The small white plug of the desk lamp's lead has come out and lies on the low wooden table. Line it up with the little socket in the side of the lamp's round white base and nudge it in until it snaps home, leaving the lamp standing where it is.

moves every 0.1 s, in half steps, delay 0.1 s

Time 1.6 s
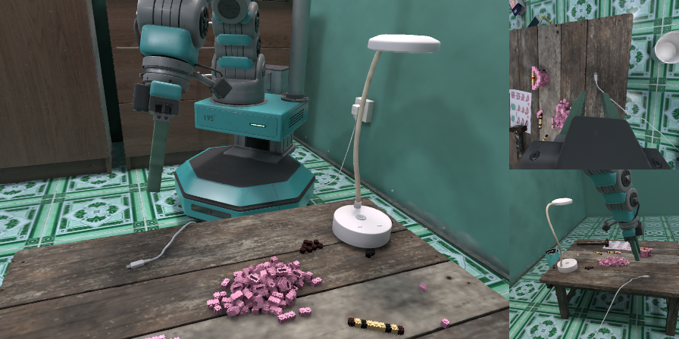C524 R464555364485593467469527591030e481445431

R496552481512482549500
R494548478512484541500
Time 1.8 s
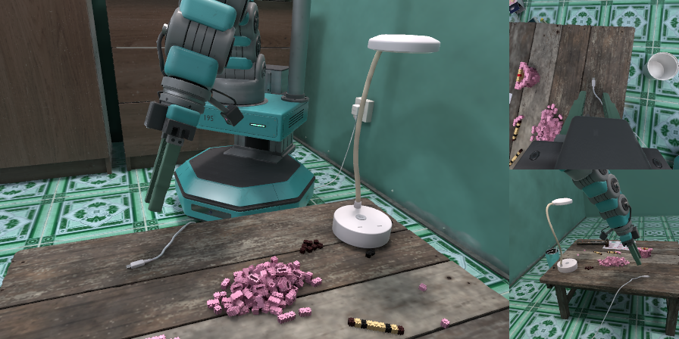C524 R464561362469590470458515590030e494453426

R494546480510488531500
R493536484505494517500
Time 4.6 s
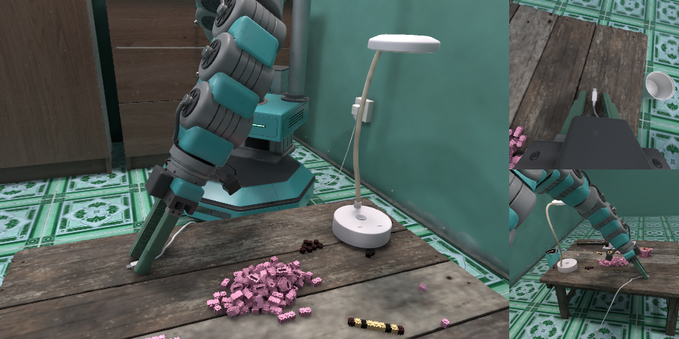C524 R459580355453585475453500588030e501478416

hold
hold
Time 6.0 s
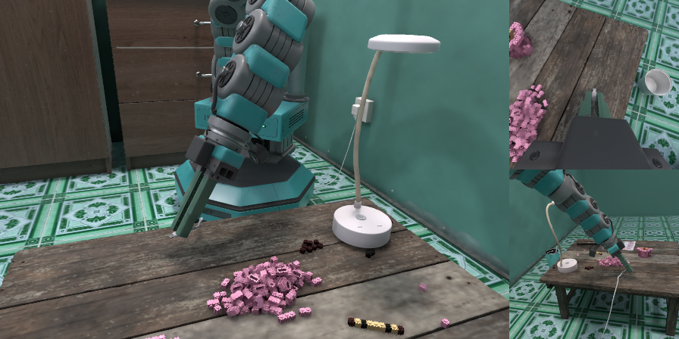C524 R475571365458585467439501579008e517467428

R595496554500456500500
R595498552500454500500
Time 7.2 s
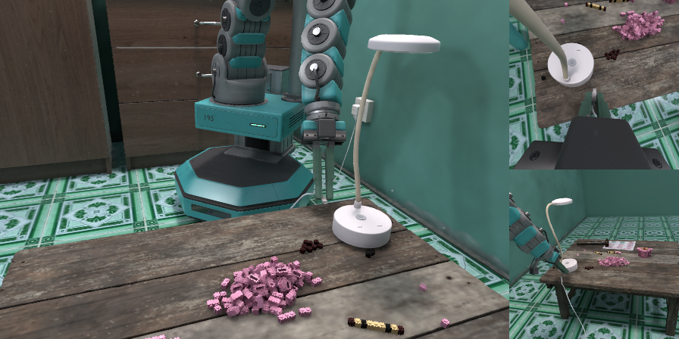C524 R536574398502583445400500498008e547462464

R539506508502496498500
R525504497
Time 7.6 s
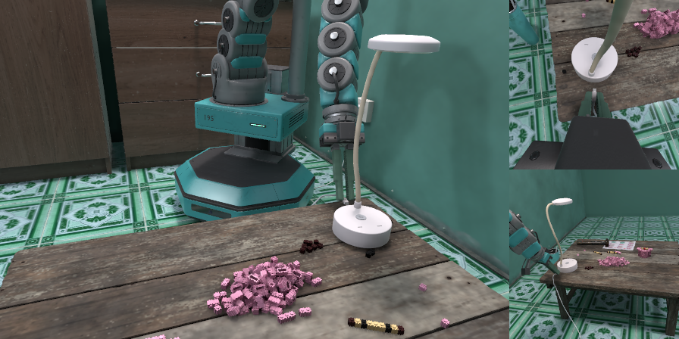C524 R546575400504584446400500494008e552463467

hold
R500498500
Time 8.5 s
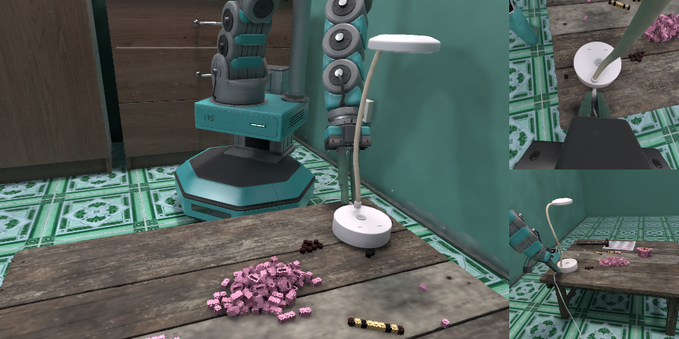C524 R547576397503584446400500494008e552464464

R500498492
R499498494
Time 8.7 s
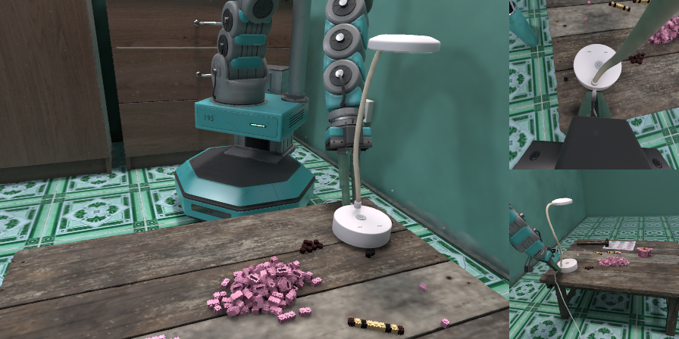C524 R547576395503584446400500494008e552464463

hold
R498498500
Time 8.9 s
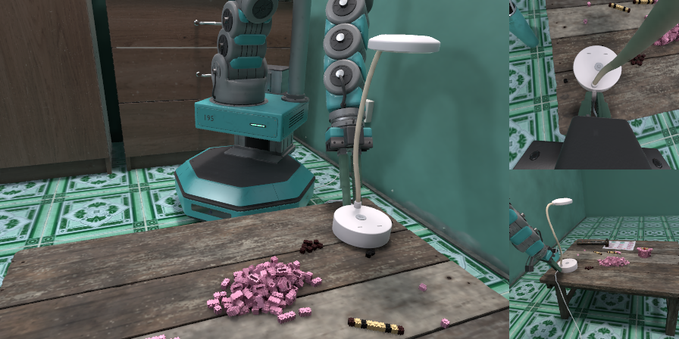C524 R547576394503584445400500494008e552464462

hold
hold
hold
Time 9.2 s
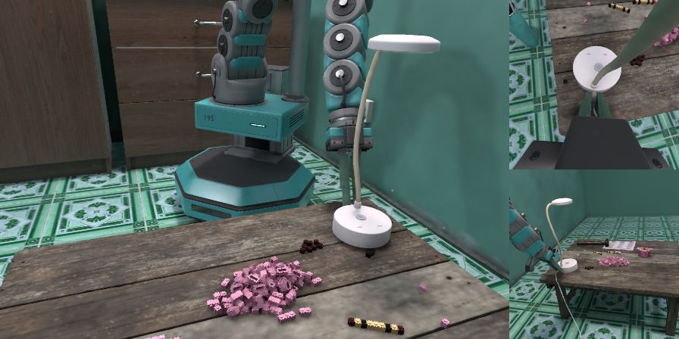C524 R547576394503584445400500494008e552464462

R500496500
R500494502
R500492502
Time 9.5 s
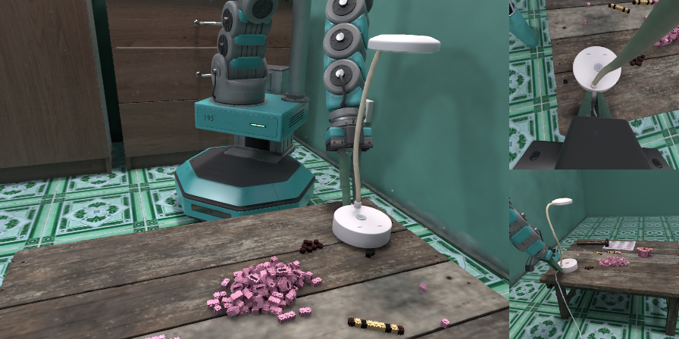C524 R547575394503584446400500494008e552464462

R500492500
R500492502
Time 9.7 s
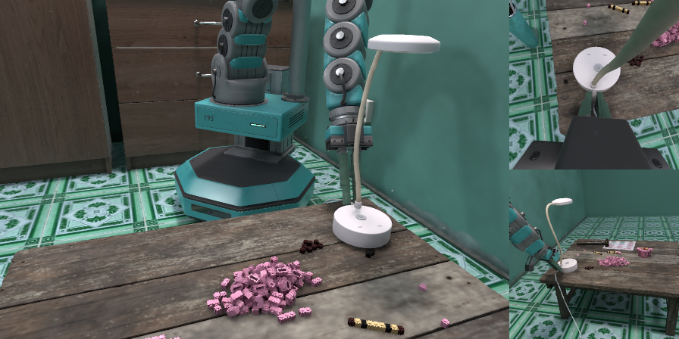C524 R547575394503584445400500494008e552463463

R499496504
R498500510
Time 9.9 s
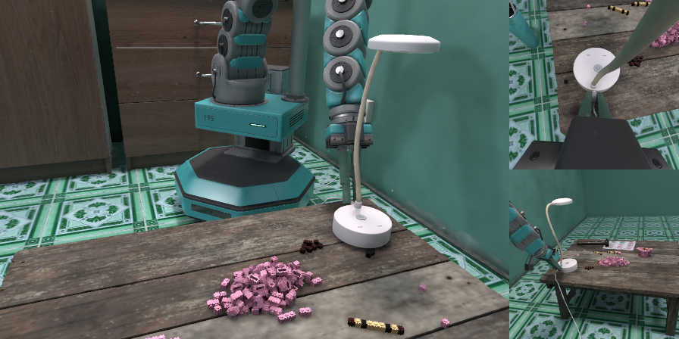C524 R547574395503584445400500494008e551462463

R499502516
R499506516
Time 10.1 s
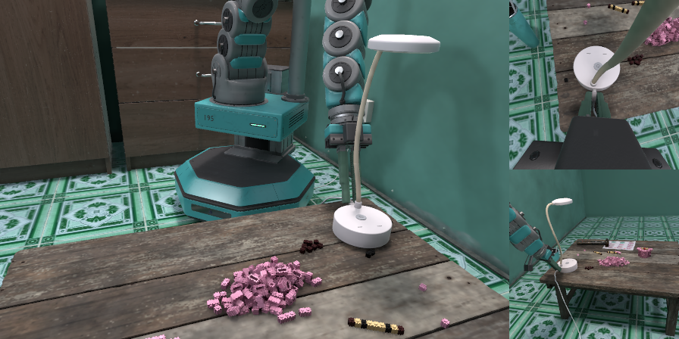C524 R547574396503584445400500494008e551462464

R497510514
R498506508
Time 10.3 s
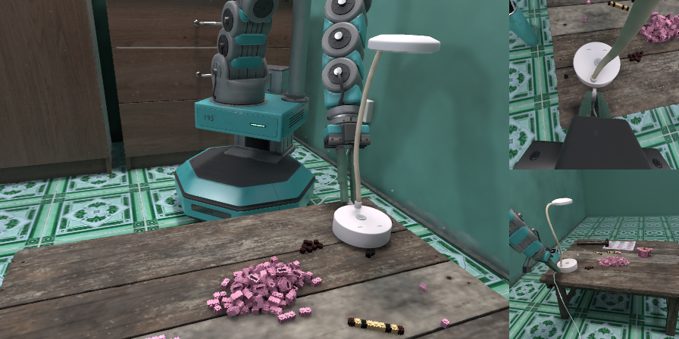C524 R547576398503584445400500494008e552463465

hold
hold
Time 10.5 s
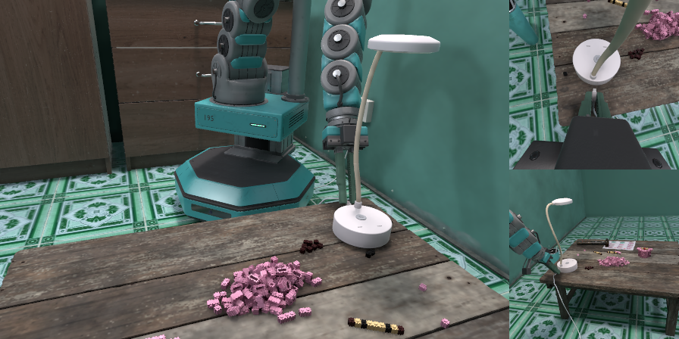C524 R547576398503584445400500494008e553464466

hold
R501500494
R502500488
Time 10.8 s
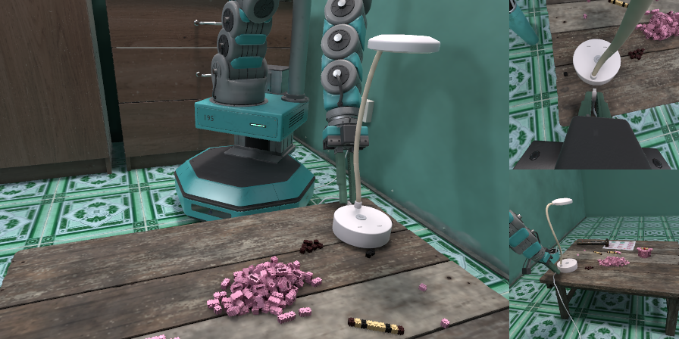C524 R547576398503584445400500494008e553464466

R502498488
R500498490
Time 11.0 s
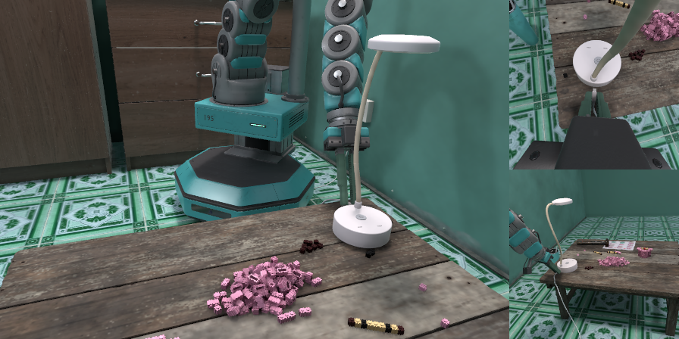C524 R547576397503584446400500494008e553464464

R498498489498502500500
R500498492
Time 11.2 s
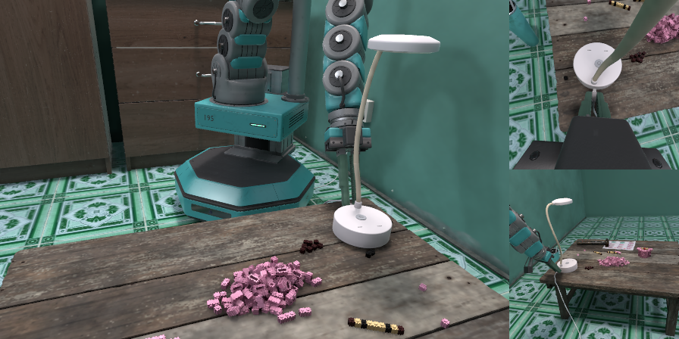C524 R547576396503584445400500494008e552464463

R499498496
R499498496
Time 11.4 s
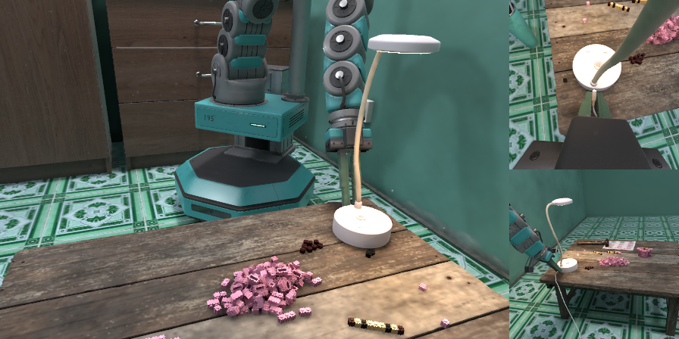C524 R547576395503584445400500495008e553464463

R498500498
hold
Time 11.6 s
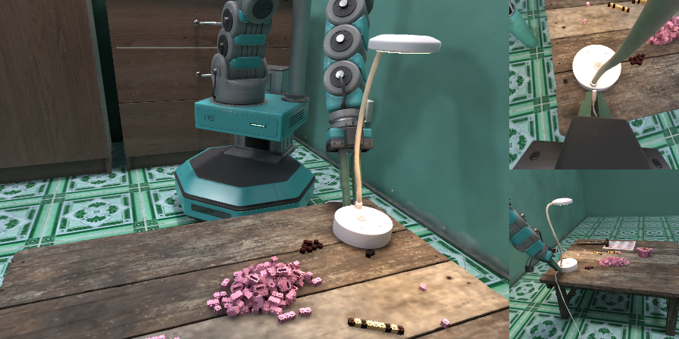C524 R547576394503584445400500495008e552464462

hold
R498502500502500500510
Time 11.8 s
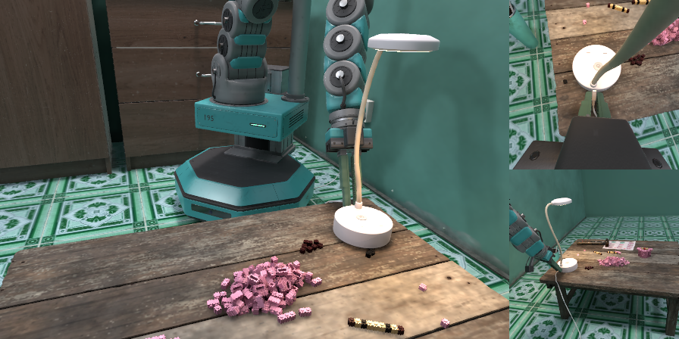C524 R547576394503583445400500495008e553464463

R498502500502500500509
hold
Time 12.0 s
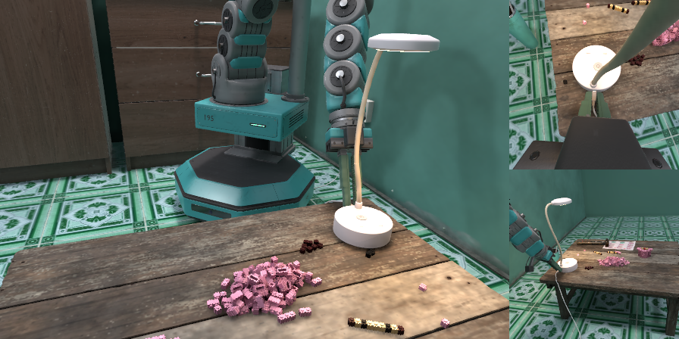C524 R547576394503583445400500495008e552464462

hold
hold
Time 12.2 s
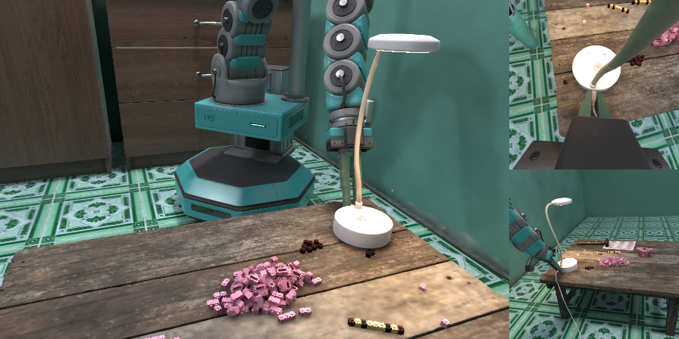C524 R547576394503584445400500495008e552464462

hold
R499496504
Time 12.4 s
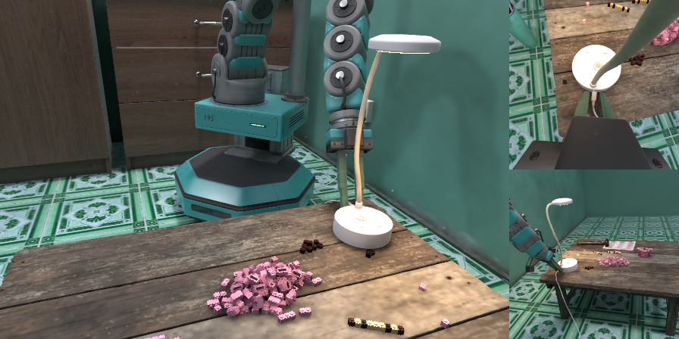C524 R547576394503584445400500495017e552464462

R500486512
R498472522
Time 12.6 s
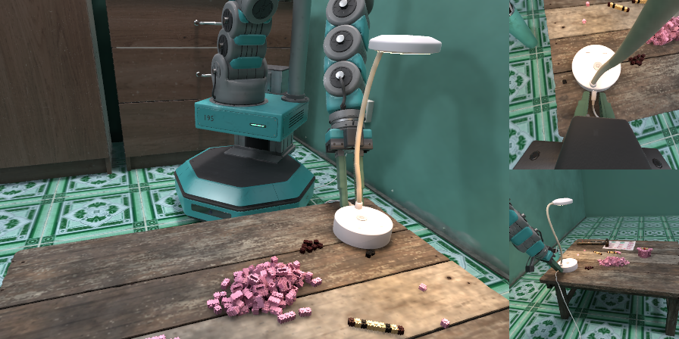C524 R547576394503584445400500495017e552464462

R497456536
R497446546500500500540
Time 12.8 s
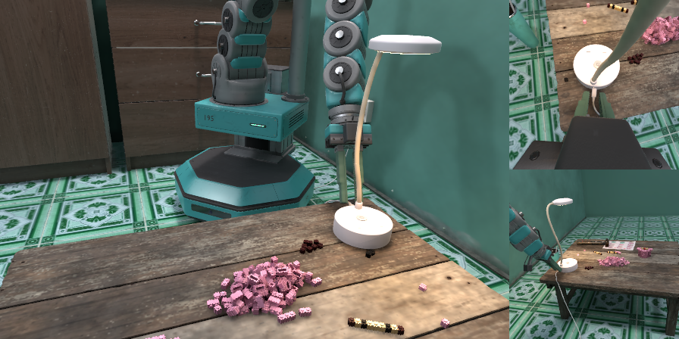C524 R547573397503584445400500495017e551461465

R499446555500500500540
R499450557500500500540
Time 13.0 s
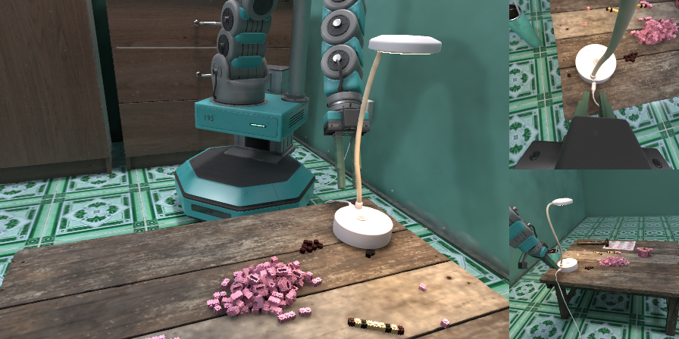C524 R547568402503584445400500494017e550456471

R496464548502500500540
R499472535502500500540
